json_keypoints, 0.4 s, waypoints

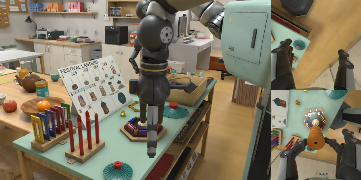R 439 -166 1086, -1 2 -100, -97 24 1, 41, tips 0 -30 144, 23 79 145, 0 29 146, -23 81 144. L 507 241 1036, -1 0 -100, 23 97 0, 126, tips 0 76 145, 23 -74 147, 0 -74 147, -23 -74 147. Base. Camera 628 698 1310, -16 -93 -33, -99 17 1
{"right": {"points": [440.5, -168.1, 1205.9, 468.9, -173.2, 1085.5, 409.7, -158.7, 1086.3], "thumb": [0.0, -30.1, 144.4], "index": [23.0, 78.6, 144.7], "middle": [0.0, 28.6, 146.0], "ring": [-23.0, 81.3, 144.0]}, "left": {"points": [507.3, 240.2, 1156.1, 523.4, 311.9, 1036.4, 489.8, 169.7, 1035.9], "thumb": [0.0, 75.7, 144.9], "index": [23.0, -74.1, 146.5], "middle": [0.0, -74.1, 146.5], "ring": [-23.0, -74.1, 146.5]}, "base": [0.0, 0.0, 0.000]}

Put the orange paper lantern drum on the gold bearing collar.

{"right": {"points": [425.0, -226.2, 1099.8, 460.0, -175.9, 994.1, 415.4, -164.9, 994.6], "thumb": [0.0, -10.6, 138.8], "index": [23.0, 78.6, 144.6], "middle": [0.0, -0.5, 136.0], "ring": [-23.0, 81.0, 144.2]}, "left": {"points": [506.8, 238.0, 1157.1, 522.9, 309.7, 1037.4, 489.3, 167.5, 1036.8]}, "base": [-0.1, 0.0, 0.001]}
